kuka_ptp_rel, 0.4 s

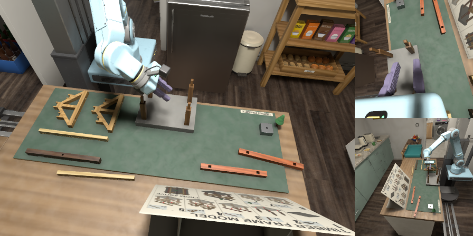R joints 81 19 10 108 41 60 56, 330 -433 194, 73 -1 -68, -2 -100 -1, 30. Torso joints 478. Camera 396 -907 727, -3 60 -80, 99 11 4

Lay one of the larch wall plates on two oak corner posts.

PTP_REL {A1 -10.62, A2 10.41, A3 -3.34, A4 -16.85, A5 -8.66, A6 -1.33, A7 14.64}
